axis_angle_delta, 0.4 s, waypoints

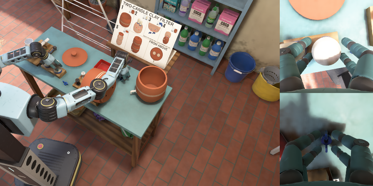R 573 -472 842, 0 0 -100, -51 -86 0, 20, tips 19 -18 131, 19 18 131, -19 18 131, -19 -18 131. L 513 -27 917, 30 -17 -94, -51 -86 0, 57, tips 19 37 131, 19 -37 131, -19 -37 131, -19 36 131. Base. Camera -374 -716 2194, 53 6 -85, 20 -98 6

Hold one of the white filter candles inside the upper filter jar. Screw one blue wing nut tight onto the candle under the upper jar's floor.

right position: 0.0 0.0 -0.1; rotation: -0.43 -0.88 0.22 0.1; gripper: 1.0; thumb: 0.0 0.6 0.0; index: 0.0 -0.5 0.0; middle: 0.0 -0.5 0.0; ring: 0.0 0.5 0.0
left position: 0.0 0.0 -0.1; rotation: -0.54 0.30 -0.79 0.6; gripper: 3.6; thumb: 0.0 -1.2 0.0; index: 0.0 1.2 0.0; middle: 0.0 1.2 0.0; ring: 0.0 -1.2 0.0
